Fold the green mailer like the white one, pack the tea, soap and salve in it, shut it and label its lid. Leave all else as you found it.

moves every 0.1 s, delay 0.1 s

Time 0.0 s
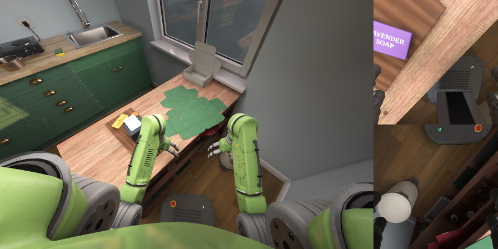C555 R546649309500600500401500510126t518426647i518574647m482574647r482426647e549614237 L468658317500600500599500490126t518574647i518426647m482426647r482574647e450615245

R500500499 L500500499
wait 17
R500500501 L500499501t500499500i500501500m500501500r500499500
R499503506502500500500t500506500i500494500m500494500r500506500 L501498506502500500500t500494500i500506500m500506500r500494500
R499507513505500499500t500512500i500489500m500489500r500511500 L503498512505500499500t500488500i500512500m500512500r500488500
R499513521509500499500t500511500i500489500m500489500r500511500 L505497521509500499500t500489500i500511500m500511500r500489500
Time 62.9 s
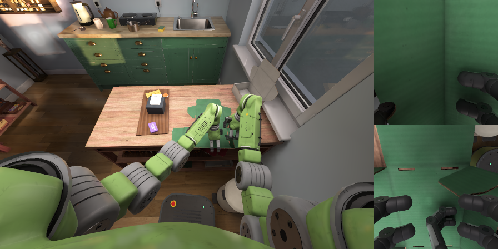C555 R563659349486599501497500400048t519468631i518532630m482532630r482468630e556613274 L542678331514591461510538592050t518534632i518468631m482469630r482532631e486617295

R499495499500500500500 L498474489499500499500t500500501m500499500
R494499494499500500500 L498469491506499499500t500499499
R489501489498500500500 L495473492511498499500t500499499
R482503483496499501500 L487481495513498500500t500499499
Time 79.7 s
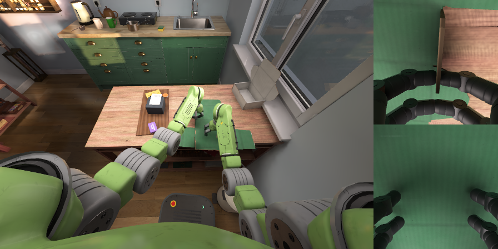C555 R545677357503599514400503503084t518450647i518550647m482549647r482450647e547628272 L516674391506598521400506503000t518509630i518495630m482494629r482505630e479613308

hold
L499499498
L499499497
hold
hold
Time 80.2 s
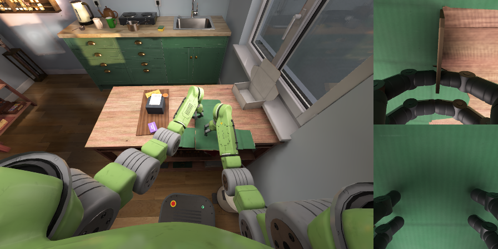C555 R545677357503599514400503503084t518450647i518550647m482549647r482450647e547628272 L515674391506598521400506503000t518509630i518495630m482494629r482505630e479613308

hold
R500500501 L499499497500499500500
R501500502500499500500 L499499495500498500500
R501500505500498500500 L498499493500498500500
R501500506500497500500 L498499492500498500500
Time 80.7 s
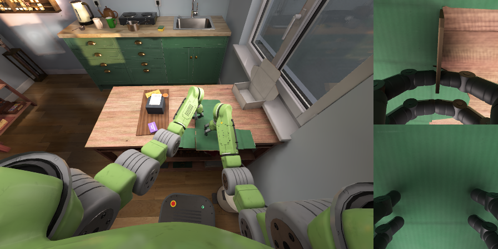C555 R545677359503599514400502502084t518450647i518550647m482549647r482450647e547628273 L515674390506598521400506501000t518509630i518495630m482494629r482505630e478615306

R501500505500497500500 L498499493500498500500
R501501504 L498500494500498500500
R501502502
R500504499
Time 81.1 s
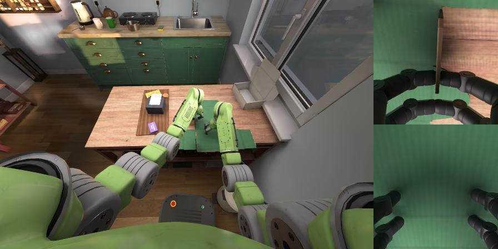C555 R546677361502599514400502499084t518450647i518550647m482549647r482450647e547627275 L515674388505598521400506499000t518509630i518495630m482494629r482505630e478617305

R499507498
R500510497
R500512497
R500513497
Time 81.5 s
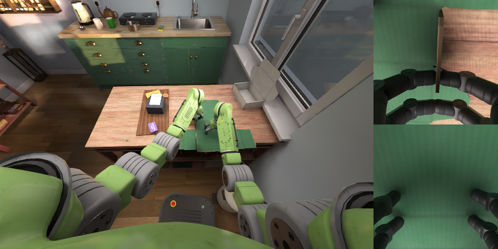C555 R546678362501599514400501499083t518450647i518549645m482549647r482450647e548627276 L515674388505598521400506499000t518509630i518495630m482494629r482505630e478617305

R500513497i500501502
Li500515489m500515491
Ri500501503
hold
Ri500502503
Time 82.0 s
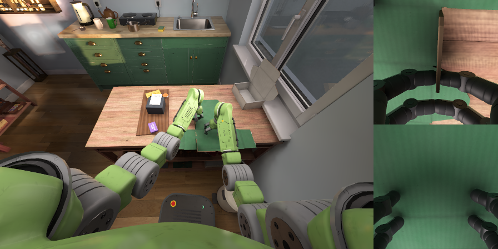C555 R546678362500599514400500499083t518450647i518549645m482549647r482450647e548627277 L515674388505598521400506499000t518508630i518495630m482495629r482505630e478616306

R500500500500500500500i500502503
hold
hold
hold
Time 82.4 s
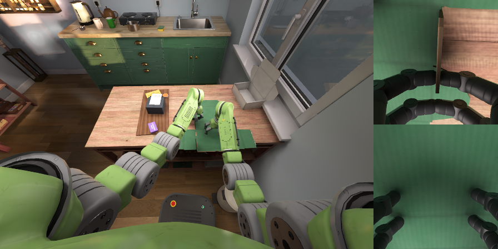C555 R545678361498599513400499499085t518450647i518551648m482549647r482450647e548627276 L515674388505598521400506499000t518509630i518495630m482495629r482505630e478616305

Ri500500499
hold
R499503497500500498500
R499504495501500497500
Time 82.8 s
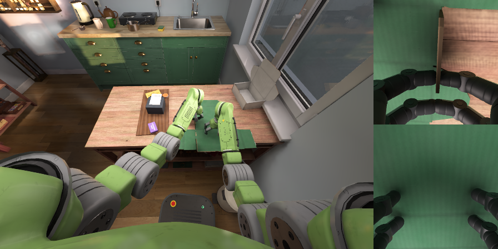C555 R546678361499599514400499499085t518450647i518551647m482549647r482450647e548627276 L515674388505598521400506499000t518509630i518495630m482495629r482505630e478617305

R498507494501500496500i500499500
R499511493
R499514493499500497500i500499501 L499497498
R500516493 L499495496
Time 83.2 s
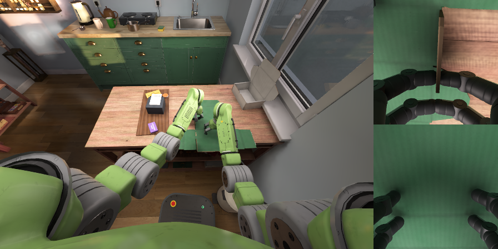C555 R545678361501599515400501500085t518450647i518551645m482549647r482450647e547628275 L515674388505598521400506499000t518509630i518495630m482495629r482505630e478617305

L499491492
Ri500500503 L499488487
L499487483502500501500
Ri500500504 L500488481504500501500
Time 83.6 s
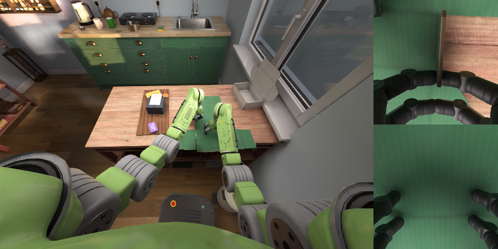C555 R545678361501599515400501500084t518450647i518550645m482549647r482450647e548628276 L514670384506597522400506499000t518509630i518495630m482495629r482505630e477620301

L500489479506500500500
L500491477508500500500
Ri500500504 L500494476509499501500
R500516493 L500497475510499501500
